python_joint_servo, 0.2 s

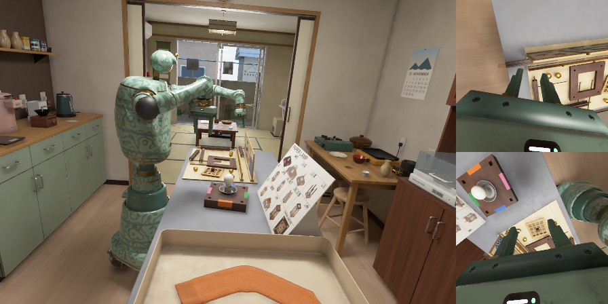R joints 103 77 -75 122 -129 135 106, 370 -358 1120, 1 0 -100, -94 34 -1, 62. L joints 107 39 -104 75 -101 83 -10, 611 242 1038, 18 -18 -97, -34 -93 11, 36. Torso joints 342. Base. Camera 443 -1563 1405, 4 95 -30, 100 -2 7
right.servo_j([1.797, 1.337, -1.315, 2.123, -2.244, 2.362, 1.848])
right.gripper.move(0.062)
left.servo_j([1.868, 0.681, -1.822, 1.301, -1.766, 1.452, -0.168])
left.gripper.move(0.036)
torso.move(0.342)
base.move(0.000, 0.000, 0.000)

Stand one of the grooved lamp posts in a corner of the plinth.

left.servo_j([1.848, 0.666, -1.798, 1.230, -1.747, 1.502, 0.164])
